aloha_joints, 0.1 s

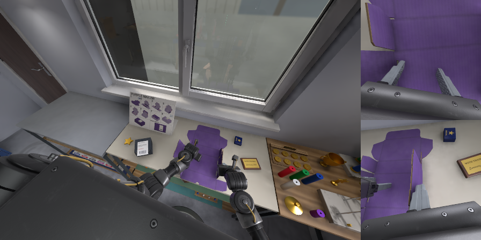R joints 1 11 -36 102 16 -58 8, 487 -116 125, 63 14 -76, 26 -97 4, 0. L joints 13 -8 -21 65 9 -61 -1, 526 75 17, 32 -8 -95, -25 -97 0, 75. Torso joints 930. Base. Camera 118 28 864, 62 24 -74, 36 -93 0
[0.233, -0.134, -0.375, 1.127, 0.164, -1.059, -0.016, 0.68, 0.012, 0.189, -0.635, 1.772, 0.272, -1.015, 0.142, 0.00, 0.930, 0.000, 0.000, 0.000]

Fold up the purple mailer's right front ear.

[0.244, -0.141, -0.359, 1.060, 0.149, -1.023, -0.011, 0.68, -0.075, 0.258, -0.572, 1.828, 0.301, -0.981, 0.180, 0.01, 0.928, 0.000, 0.000, 0.000]
